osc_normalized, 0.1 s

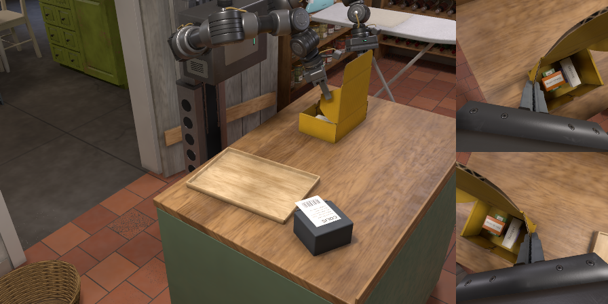R 597 -105 194, 34 25 -91, 59 -81 0, 2. L 596 165 194, 34 -24 -91, -58 -81 0, 2. Base. Camera 1315 -1428 920, -56 63 -54, 76 65 -4

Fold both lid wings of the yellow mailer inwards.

[-0.010, 0.021, 0.000, 0.004, 0.001, -0.116, 0.99, -0.009, -0.020, 0.000, 0.000, 0.002, 0.114, 0.97, 0.000, 0.000, 0.000]
